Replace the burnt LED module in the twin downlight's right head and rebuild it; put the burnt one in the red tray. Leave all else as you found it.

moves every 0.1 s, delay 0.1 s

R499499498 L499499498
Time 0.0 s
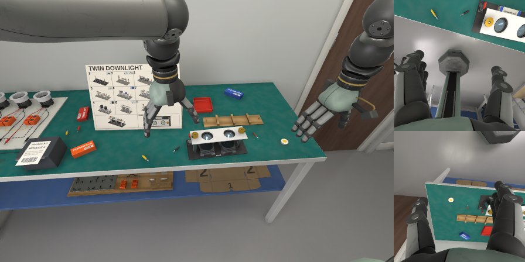C544 R594595351500600499403500475126t500425645i523574647m500574647r477574647e621506283 L484591353500600500597500525126t500576645i523426647m500426647r477426647e441505290 E485544

L499500498
Re499498503 Le502500503
R499500499e500496504 Le501498504
Re501494505 Le500496505
Re502493506 Le499495506
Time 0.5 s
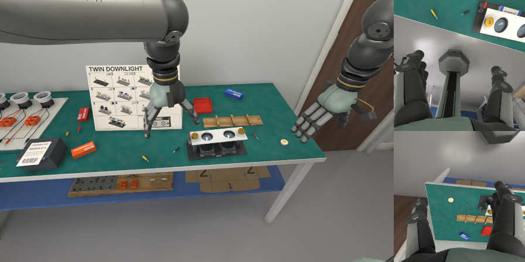C544 R594596351500600499403499475126t500425645i523574647m500574647r477574647e621506284 L484592353500600500597500525126t500576645i523426647m500426647r477426647e440505290 E485544

Re502491506 Le499493506
Re502490506 Le500493506
Re502490507 Le500493507
Re502489507 L499500499e500492507
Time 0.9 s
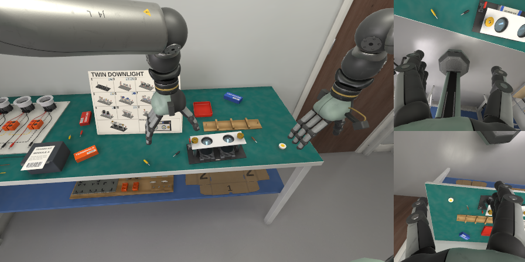C544 R594603351500600499403500475126t500425645i523574647m500574647r477574647e622509285 L484598353500600500597500525126t500576645i523426647m500426647r477426647e439508292 E485544

Re501488507 Le500492507
R500499498e500488507 Le500492506
Re500489507 Le501493506
Re500490507 L499499498e501493505
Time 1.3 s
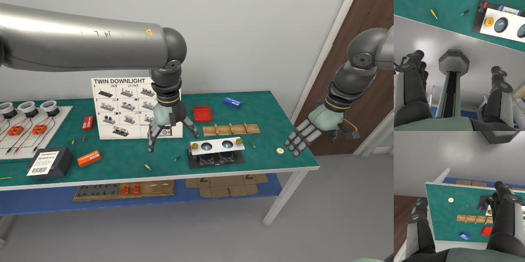C544 R594612351500600499403499475126t500425645i523574647m500574647r477574647e623513287 L484608353500600500597500525126t500576645i523426647m500426647r477426647e438514294 E485544

Re500492506 Le501495505
Re499493505 Le502496504
R499498499 L499498498
L499498498
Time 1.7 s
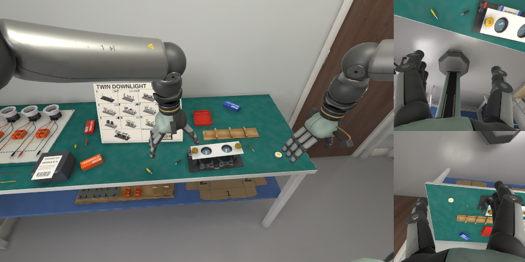C544 R594619351500600499403499475126t500425645i523574647m500574647r477574647e623516289 L484615353500600500597500525126t500576645i523426647m500426647r477426647e438517296 E485544

hold
hold
R500498498
hold
hold
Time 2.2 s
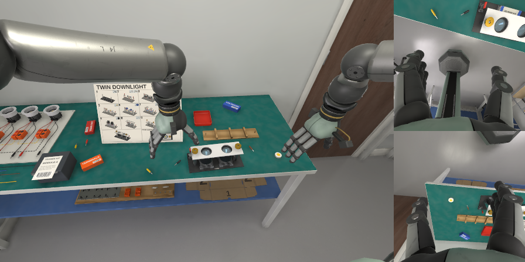C544 R594619351500600499403499475126t500425645i523574647m500574647r477574647e623516289 L484615353500600500597500525126t500576645i523426647m500426647r477426647e438517296 E485544

Li500498499r500498499
Li500491496r500491496
Li500483491r500483491
Li500481489r500481489
Li500481487r500481487
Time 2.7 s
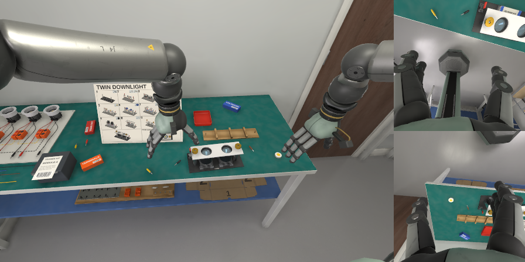C544 R594619351500600499403499475126t500425645i523574647m500574647r477574647e624516289 L484615353500600500597500525126t500576645i523414641m500426647r477414641e438517296 E485544

Li500486490r500486490
Li500492494r500492494
hold
hold
Ri500502499r500502499
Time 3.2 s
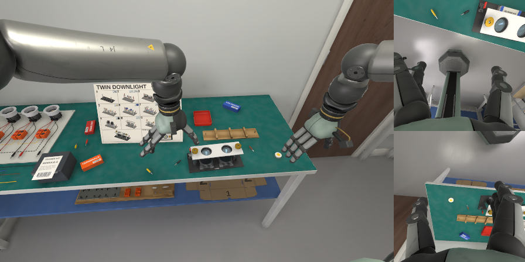C544 R594619351500600499403499475126t500425645i523574647m500574647r477574647e624516289 L484615353500600500597500525126t500576645i523397629m500426647r477397629e438517296 E485544

Ri500510496r500510496
Ri500517491r500517491
Ri500515492r500515492
Ri500516490r500516490
Ri500515489r500515489
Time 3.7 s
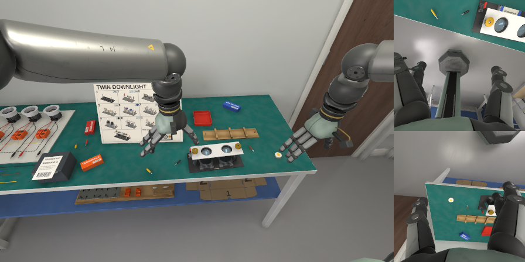C544 R594619351500600499403499475126t500425645i523588640m500574647r477588640e624516289 L484615353500600500597500525126t500576645i523397629m500426647r477397629e438517296 E485544

Ri500510492r500510492
hold
hold
Rt500504500m500497500 L495502493500495500500t500497500m500504500
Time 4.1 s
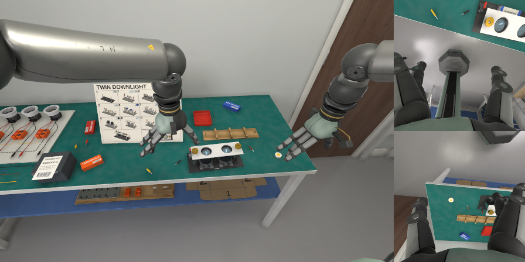C544 R594619351500600499403499475126t500424645i523601631m500574647r477601631e624516289 L484615353500600500597500525126t500576645i523397629m500426647r477397629e438517296 E485544

Rt500507500m500493500 L489505486500489500500t500493500m500507500
Rt500509500m500491500 L483508480500482500500t500490500m500509500
Rt500510500m500490500 L479510476500477500500t500490500m500510500
Rt500509500m500490500 L478510474500474500500t500491500m500510500
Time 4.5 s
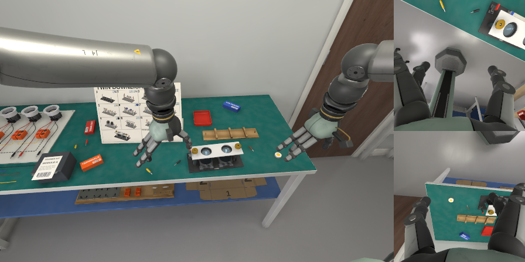C544 R594619351500600499403499475115t500432645i523601631m500565647r477601631e623516289 L479618347500600500590500544114t500567645i523397629m500435647r477397629e431518296 E485544

Rt500508499m500490499 L479510474500473500500t500492500m500510500
Rt500506499m500489499 L481510476500473500500t500494500m500511500
Rt500506500m500489500 L482510477500473500500t500494499m500511500
Rt500507500m500489500 L481510477500473500500t500494499m500511500
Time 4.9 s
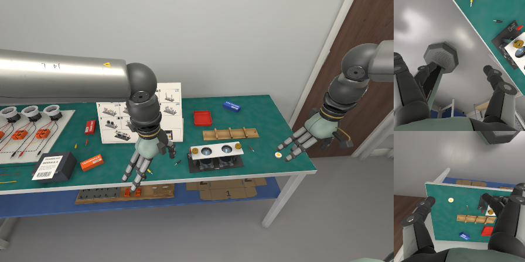C544 R594619351500600499403499475092t500442645i523601631m500552646r477601631e624516289 L470622337500600500565500576093t500558646i523397629m500448647r477397629e417522294 E485544

Rt500508500m500489500 L481509477500473500500t500493500m500511500
Rt500509500m500489500 L481509477500473500500t500492500m500511500
Rt500509500m500489500 L481509477500474500500t500491500m500512500e478506492
Rt500509500m500489500 L480510476499474500500t500491500m500511500
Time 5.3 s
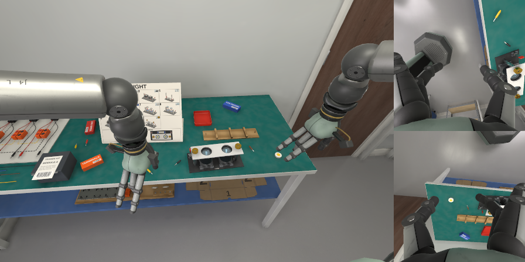C544 R594619351500600499403499475071t500450645i523601631m500539646r477601631e624516289 L462627328500600501530499595072t500551645i523397629m500461647r477397629e405526291 E485544

Rt500509500m500495500 L480510475499473500500t500491500m500505500
Rt500509500m500495500 L479511474500473500500t500491500m500505500
Rt500509500 L479510475500475500500t500491500
Rt500510500 L483508480500481500500t500490500
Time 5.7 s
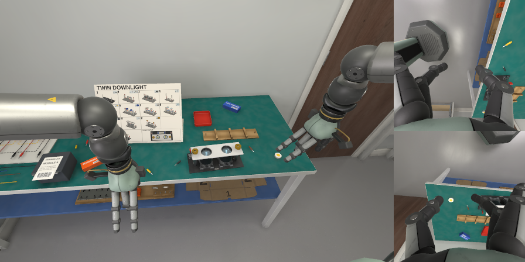C544 R595620351499600499403499475053t500459645i523601631m500531647r477601631e624516289 L454632317500600501491499600054t500541645i523397629m500470647r477397629e395531286 E485544

Rt500504499m500493499 L488506486500488500500t500497499m500506498
Rt500515496i500499500m500476492r500499500 L494503492500494500500t500485496i500502502m500523492r500502502
Rt500502500i500502498m500501500r500502498 Lt500498500i500500499m500499500r500500499
Rt500502501i500504496r500504496 Lt500498500m500496501
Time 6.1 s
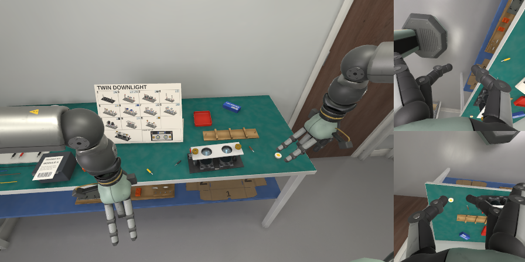C544 R595620351500600499403499475028t500470644i523599633m500516643r477599633e624516290 L450634313500600501475499597029t500530644i523398630m500483643r477398630e389534282 E485544

Ri500504496r500504496 Lt500501501m500488503
Ri500504496r500504496 Li500498498r500498498
Li500498498m500496501r500498498
R499498498i500504496r500504496 L499499498
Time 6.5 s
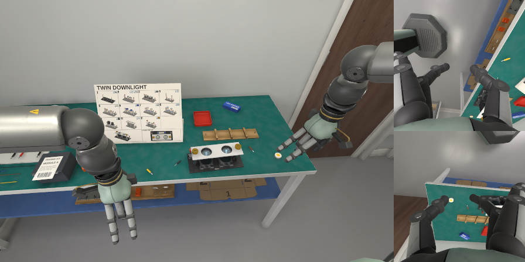C544 R595620351500600499403499475041t500470645i523599632m500528646r477599632e624516290 L450634313500600500475500597041t500531645i523401633m500472646r477401633e389534282 E485544

R498497497 L498499497
Li500498498r500498498
Li500495496r500495496
Ri500504496r500504496
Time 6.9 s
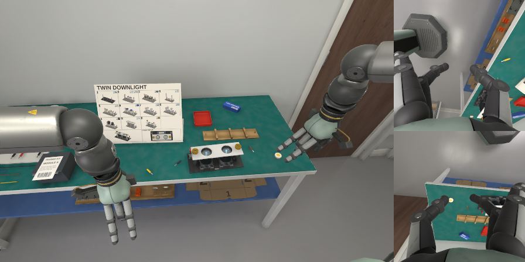C544 R594619351500600499403499475041t500470645i523599633m500528646r477599633e624516289 L449634312500600500475500597042t500531645i523403634m500471647r477403634e388534282 E485544

Li500494494r500494494
Li500497497r500497497
R500499498i500504496r500504496 Li500497497r500497497
R501499497
R503500496500501501500
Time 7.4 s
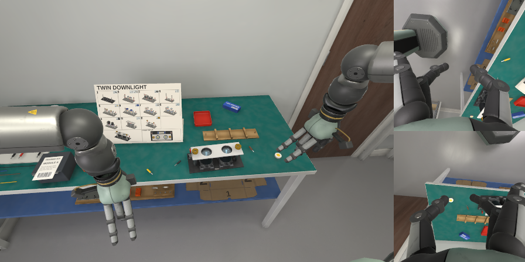C544 R594620350500600499403499475041t500470645i523598633m500528646r477598633e624516289 L449634312500600500475500597042t500531645i523400631m500471647r477400631e388534282 E485544

R505501495501502501500i500504496r500504496
R506502494501502502500
R506502493500502502500
R506504492500502503500e507506493
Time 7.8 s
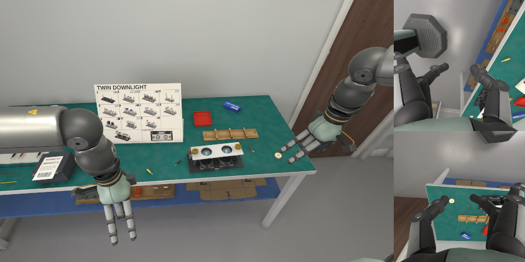C544 R597621349497600500403497477041t500470645i523598633m500529646r477598633e627519286 L449634312500600500475500597042t500531645i523400631m500471647r477400631e388534282 E485544

R506505492501502504500i500506494r500506494e508507491
R505507490501502504500e510511489
R503508489500502505500i500504496r500504496
R501510488500502505500i500504496r500504496
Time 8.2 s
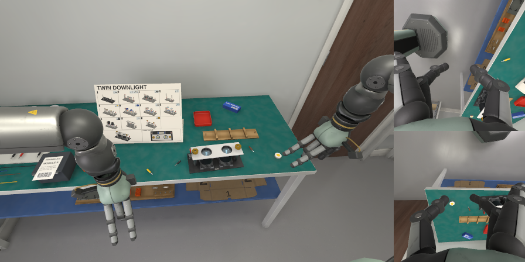C544 R599624346491600501402492480041t500470645i523599632m500529646r477599632e631522282 L449634312500600500475500597042t500531645i523399631m500471647r477399631e388534282 E485544

R498513488500502506500
R494515488500501507500i500504496r500504496e511523490
R489516488500499508500e510527492
R484517488500498508500e509528493
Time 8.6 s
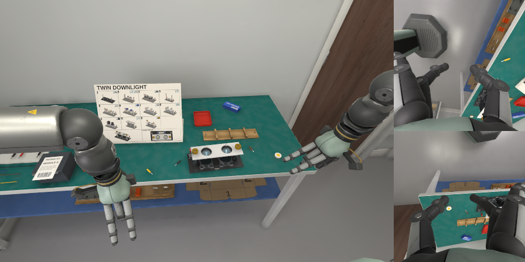C544 R597630342481598501403482482041t500470645i523598633m500529646r477598633e636531276 L449634313500600500475500597042t500531645i523399631m500471647r477399631e388534282 E485544

R478519489499498509500e507532497
R473519490499497510500i500504496r500504496e505536499
R467519490500495510500e504537500
R460517492501493510500
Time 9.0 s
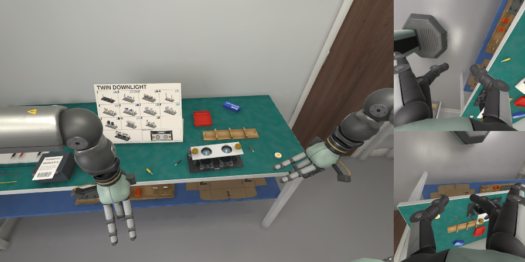C544 R587638338468595498408468478041t500470645i523598633m500529646r477598633e639543274 L449634313500600500475500597042t500531645i523399631m500471647r477399631e388533282 E485544

R454515493500492510500
R451513493500491510500i500506494r500506494e494538514
R447509495501489510500e490533518
R442505495502487509500i500504496r500504496e486530524
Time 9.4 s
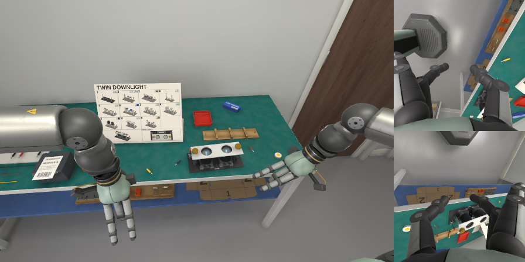C544 R570644335456590495415457469041t500470645i523598633m500529646r477598633e638559277 L449634313500600500475500597042t500531645i523399631m500471647r477399631e388533282 E485544

R440504493502486508500i500504496r500504496e483528526
R440500492503484508500e480524529
R441497491504483507500i500504496r500504496e478519530
R443494490505483505500e475515533
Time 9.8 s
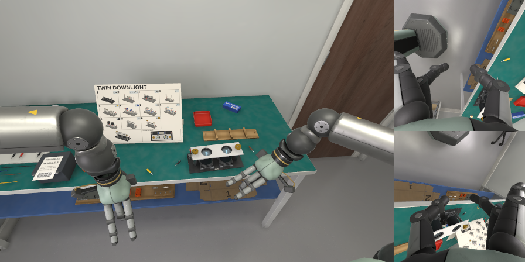C544 R541646332446583485433447448041t500470645i523598633m500529646r477598633e632571288 L449634313500600500475500597042t500531645i523399631m500471647r477399631e388534282 E485544

R445492489505482504500e473509534
R449491488506481503500e471504535
R454490487507481501500i500504496r500504496e469498535
R459491486507481500500e468493534
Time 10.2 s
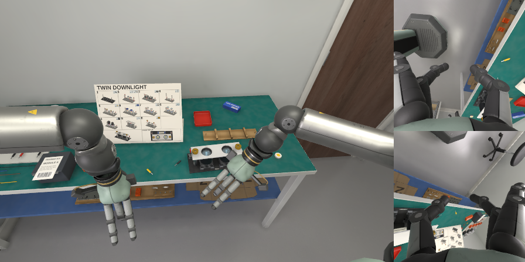C544 R519642327447582478453450427041t500470645i523598633m500529646r477598633e621574302 L449634312500600500475500597042t500531645i523399631m500471647r477399631e388533282 E485544

R464491486508481499500e468488532
R470491487508481498500e467485530
R475492489509482496500i500504496r500504496e467480528
R480494490509483495500e468477525 L500499499
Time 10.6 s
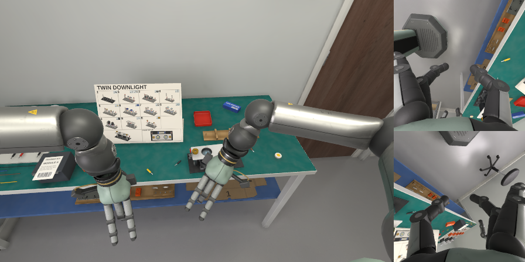C544 R505639322456586473475460412041t500470645i523598633m500529646r477598633e607570316 L449634312500600500475500597042t500531645i523399631m500471647r477399631e389534282 E485544

R486495492509483494500e468476522
R491495495509484494500e469473519
R495495497509485493500i500504496r500504496e471472516
R498496499510487493500e473471513 Le502501501
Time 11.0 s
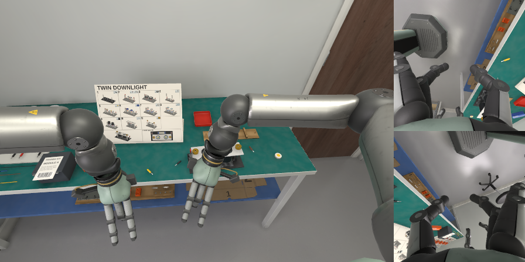C544 R500638320470593477495474403041t500470645i523598634m500529646r477598634e594560325 L449635312500600500475500597042t500531645i523399631m500471647r477399631e389534282 E485544

R501496501509488493500e476472509
R502495503509489493500e475471507
R505497504508490492500e478475506
R506496506508491493500i500504496r500504496e479475503
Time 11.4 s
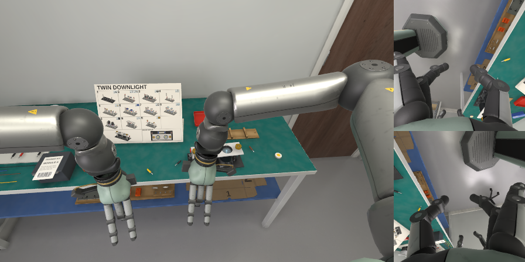C544 R501636321484598486511487401041t500470645i523597634m500529646r477597634e584547329 L449634312500600500475500597042t500531645i523399631m500471647r477399631e389533282 E485544

R506497506507493494500e482479501
R507496506506494494500e486482501
R507495506506495494500e487485501
R506496505505496495500i500504497r500504497e488486500
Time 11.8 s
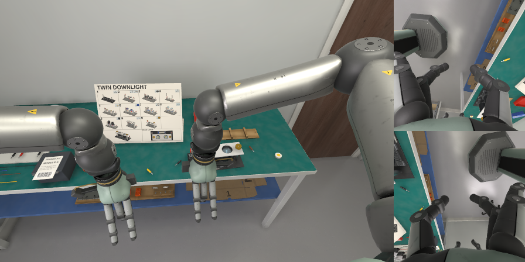C544 R504635324495600494520496402041t500470645i523597634m500529646r477597634e577538330 L450634312500600501475500597042t500531645i523399631m500471647r477399631e389534282 E485544

R505497504504497497500e492489499
R504497503503498498500e495492499
R502498502502499498500i500504496r500504496e495495500
R501499500e496497500
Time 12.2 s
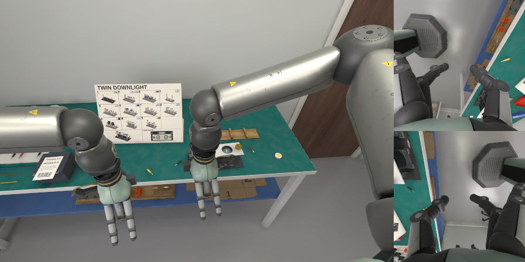C544 R506634327499600500524500403041t500470645i523599632m500529646r477599632e574532330 L450634312500600500475500597042t500531645i523399631m500471647r477399631e389533282 E485544

Ri500504497r500504497
Ri500502498r500502498
Ri500503497r500503497
hold
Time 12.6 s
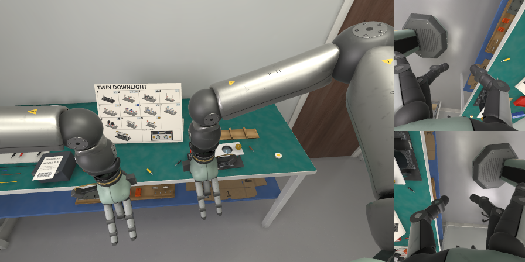C544 R506634327500600500525500403041t500470645i523601631m500529646r477601631e573531330 L450634312500600501475500597042t500531645i523399631m500471647r477399631e389533282 E485544

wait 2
R501500500
hold
R501500499
hold
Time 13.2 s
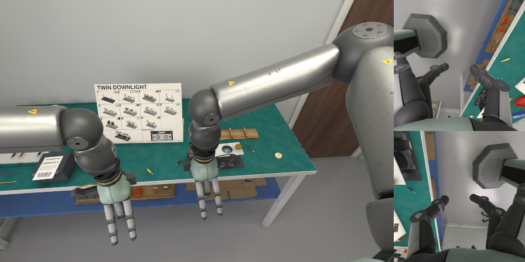C544 R506634327500600500525500403041t500470645i523603629m500529646r477603629e573531330 L450634312500600500475500597042t500531645i523399631m500471647r477399631e389533282 E485544

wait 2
B505496499
B513489496
B524481493
B532473491
